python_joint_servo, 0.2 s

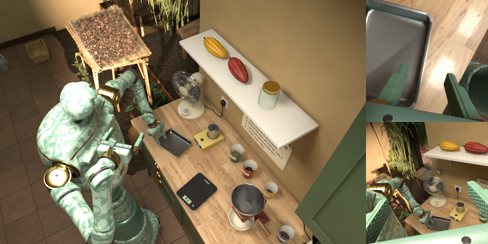R joints 80 36 -18 117 -86 86 -23, 286 -83 895, -1 98 -21, 100 1 3, 110. L joints -11 71 -61 89 -82 -10 -35, 190 432 117, 45 -23 -86, -42 -91 2, 52. Torso joints 723. Camera 685 -661 1787, -19 60 -78, 97 26 -3
right.servo_j([1.404, 0.625, -0.316, 2.043, -1.500, 1.505, -0.406])
right.gripper.move(0.110)
left.servo_j([-0.197, 1.237, -1.067, 1.551, -1.439, -0.178, -0.615])
left.gripper.move(0.052)
torso.move(0.723)

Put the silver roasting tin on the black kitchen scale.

right.servo_j([1.400, 0.625, -0.316, 2.045, -1.500, 1.504, -0.408])
left.servo_j([-0.202, 1.218, -1.071, 1.520, -1.459, -0.196, -0.596])
torso.move(0.724)
